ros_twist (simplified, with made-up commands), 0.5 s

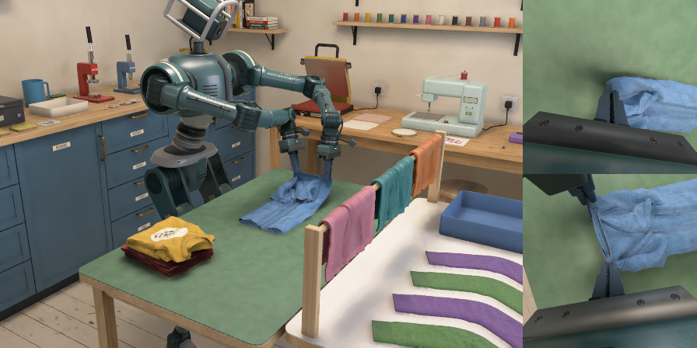R 380 137 868, 33 -14 -93, -2 -99 14, 3. L 508 145 864, 5 -14 -99, 2 -99 14, 3. Base. Camera 1338 -1562 1534, -52 79 -33, 83 55 0

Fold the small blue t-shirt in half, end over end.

right_twist: {linear: {x: -0.001, y: 0.033, z: -0.079}, angular: {x: -0.04, y: 0.00, z: 0.00}}
right_gripper: {position: 0.000}
left_twist: {linear: {x: -0.001, y: 0.033, z: -0.078}, angular: {x: -0.06, y: 0.02, z: 0.00}}
left_gripper: {position: 0.000}
cmd_vel: {linear: {x: 0.000, y: 0.000}, angular: {z: 0.000}}
